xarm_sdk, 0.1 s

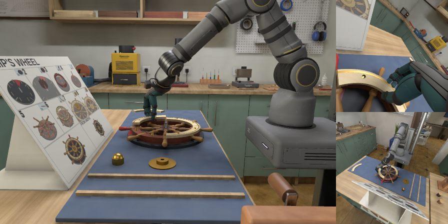R 523 -79 61, 2 1 -100, 54 -84 0, 19, tips 12 23 105, 18 54 106, 4 55 105. Base. Camera 450 808 268, 1 -98 -21, -100 -2 1
arm.set_servo_cartesian([523.2, -78.7, 60.6, 179.9, -1.1, 32.4])
arm.set_gripper_position(198)
arm.move_thumb(12.4, 23.0, 104.8)
arm.move_index(18.4, 53.9, 105.8)
arm.move_middle(3.5, 54.9, 105.3)
base.move(0.0, 0.0, 0.0)

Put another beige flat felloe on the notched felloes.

arm.set_servo_cartesian([523.3, -79.5, 55.3, 179.9, -1.2, 32.3])
arm.set_gripper_position(40)
arm.move_thumb(13.4, 36.8, 100.9)
arm.move_index(17.7, 44.3, 102.8)
arm.move_middle(3.6, 49.4, 103.4)
